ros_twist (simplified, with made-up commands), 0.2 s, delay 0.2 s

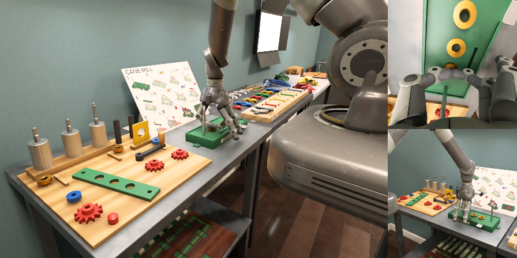R 535 -210 38, 0 0 -100, -97 -24 0, 0, tips 0 -11 154, 30 103 173, 0 6 156, -30 104 172. Base. Camera 26 496 384, 61 -70 -37, -75 -66 0

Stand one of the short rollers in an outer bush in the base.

twist: {linear: {x: 0.000, y: 0.000, z: 0.060}, angular: {x: 0.00, y: 0.00, z: 0.00}}
gripper: {position: 0.025}
thumb: {thumb_x: 0.000, thumb_y: 0.000, thumb_z: 0.000}
index: {index_x: 0.000, index_y: 0.025, index_z: -0.022}
middle: {middle_x: 0.000, middle_y: 0.000, middle_z: 0.000}
ring: {ring_x: 0.000, ring_y: 0.000, ring_z: 0.000}
cmd_vel: {linear: {x: 0.000, y: 0.000}, angular: {z: 0.00}}
